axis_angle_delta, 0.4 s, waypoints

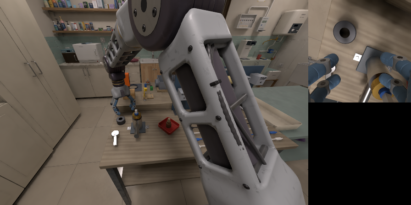R 810 304 127, -5 -4 -100, 40 -92 2, 62, tips 18 -39 147, 18 39 147, -18 39 146, -18 -40 147. Camera 322 181 493, 82 -8 -56, -10 -100 0

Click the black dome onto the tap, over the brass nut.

position: 2.6 4.7 -7.3; rotation: 0.10 -0.14 -0.99 23.8; gripper: 6.2; thumb: 0.0 0.0 0.0; index: 0.0 -0.1 0.0; middle: 0.0 0.0 0.0; ring: 0.0 0.0 0.0
